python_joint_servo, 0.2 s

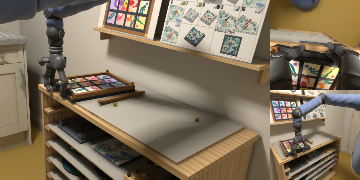R joints 101 13 -111 111 -69 4 109, 626 69 30, -1 0 -100, 21 98 0, 72, tips 0 -47 176, 15 46 178, -15 49 178. Torso joints 641. Base. Camera -245 -902 493, 80 50 -33, 55 -83 7
arm.servo_j([1.768, 0.232, -1.943, 1.942, -1.201, 0.066, 1.898])
arm.gripper.move(0.072)
arm.move_thumb(0.000, -0.047, 0.176)
arm.move_index(0.015, 0.046, 0.178)
arm.move_middle(-0.015, 0.049, 0.178)
torso.move(0.641)
base.move(0.000, 0.000, 0.000)

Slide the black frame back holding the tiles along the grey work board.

arm.servo_j([1.770, 0.236, -1.945, 1.939, -1.201, 0.055, 1.899])
arm.move_thumb(0.000, -0.049, 0.176)
arm.move_middle(-0.015, 0.044, 0.178)
